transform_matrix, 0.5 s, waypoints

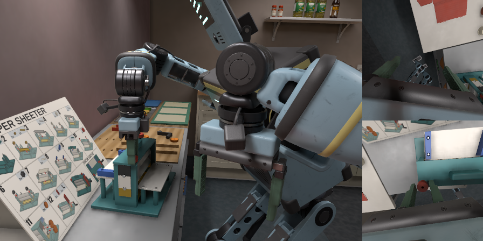R 469 78 174, -1 0 -100, -25 -97 0, 33. L 329 418 240, 0 0 -100, 70 -71 -1, 110. Base. Camera 506 747 471, -24 -93 -27, -97 24 3
right matrix: 0.968 -0.251 -0.007 0.469 -0.251 -0.968 0.003 0.078 -0.008 -0.001 -1.000 0.174; gripper: 0.033
left matrix: 0.710 0.704 -0.003 0.329 0.704 -0.710 0.004 0.418 0.000 -0.005 -1.000 0.240; gripper: 0.110
base: 0.000 0.000 0.000

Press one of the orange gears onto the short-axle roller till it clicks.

right matrix: 0.968 -0.250 -0.007 0.469 -0.250 -0.968 0.003 0.078 -0.008 -0.001 -1.000 0.223
